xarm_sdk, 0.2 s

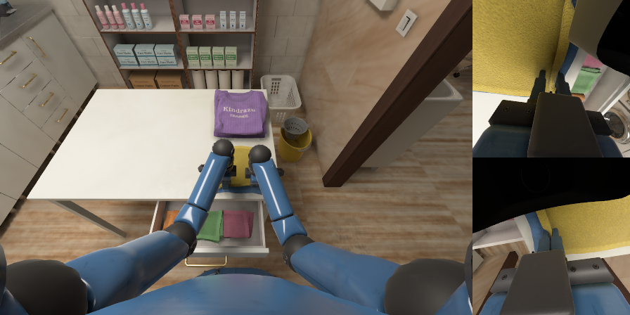R 507 -83 821, 4 0 -100, 100 0 4, 6. L 506 44 820, -9 0 -100, -100 0 9, 23. Base. Head 0 55. Camera 102 0 1598, 57 0 -82, 0 -100 0
right.set_servo_cartesian([507.0, -82.5, 820.6, 177.9, 0.1, 90.0])
right.set_gripper_position(57)
left.set_servo_cartesian([505.9, 44.3, 820.4, 175.1, 0.1, -90.0])
left.set_gripper_position(212)
base.move(0.0, 0.0, 0.0)
head.move(-0.1, 55.0)

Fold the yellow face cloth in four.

right.set_servo_cartesian([507.7, -82.4, 819.6, 177.8, 0.1, 89.9])
right.set_gripper_position(53)
left.set_servo_cartesian([506.0, 44.2, 820.1, 175.6, 0.1, -90.0])
left.set_gripper_position(149)
